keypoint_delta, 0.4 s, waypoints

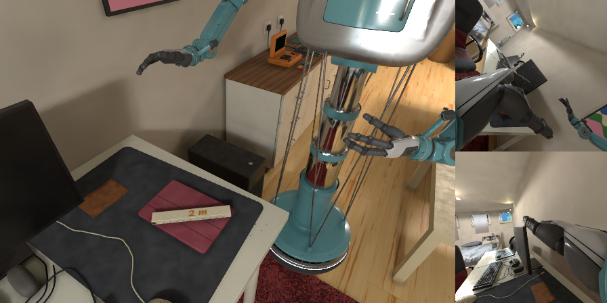R -180 329 730, -9 44 -89, -87 -48 -15, 16, tips 68 88 86, 30 116 117, 6 123 125. L 329 372 545, -76 -17 62, 64 -2 77, 96, tips 15 12 123, 21 -106 124, 4 -106 125. Camera 1432, 0 64 77, 100 0 0

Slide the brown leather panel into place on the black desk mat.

R420433426512557549506557531t500500500i500500500m500500500 L500500500
